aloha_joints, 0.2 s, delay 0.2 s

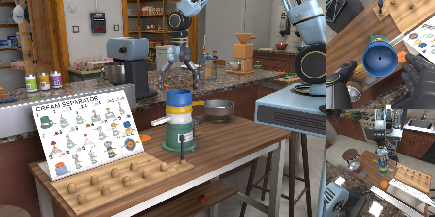R joints -9 19 1 118 1 42 -32, 609 98 287, 2 2 -100, 76 65 3, 129, tips 0 -77 176, 30 75 178, 0 75 178, -30 74 179. Torso joints 564. Base. Camera -263 1158 573, 65 -71 -28, -74 -67 -3
[-0.151, 0.334, 0.021, 2.056, 0.014, 0.728, -0.553, 0.85, 0.000, -0.077, 0.176, 0.030, 0.075, 0.178, 0.000, 0.075, 0.178, -0.030, 0.074, 0.179, 0.564, 0.000, 0.000, 0.000]

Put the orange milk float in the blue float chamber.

[-0.138, 0.371, 0.039, 1.998, 0.005, 0.752, -0.620, 0.77, 0.000, -0.069, 0.176, 0.030, 0.068, 0.178, 0.000, 0.068, 0.178, -0.030, 0.068, 0.179, 0.564, 0.000, 0.000, 0.000]
